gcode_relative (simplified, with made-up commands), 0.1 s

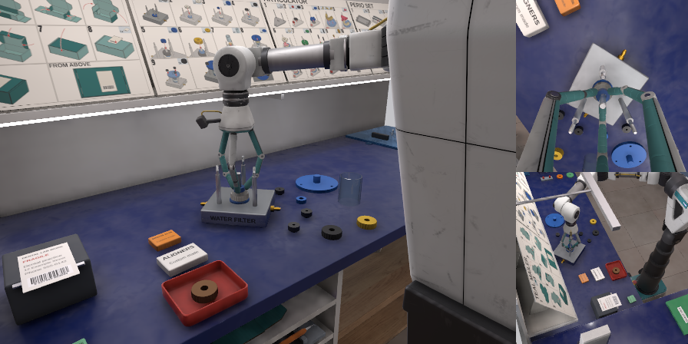R 614 -170 75, 0 0 -100, 67 -74 0, 21, tips 0 -16 199, 15 9 199, -14 10 198. Base. Camera -56 272 408, 75 -56 -35, -60 -80 -2

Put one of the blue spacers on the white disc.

G91 G1 X-0.1 Y0.0 Z-0.5 A0.0 B0.0 C0.0 S6.4
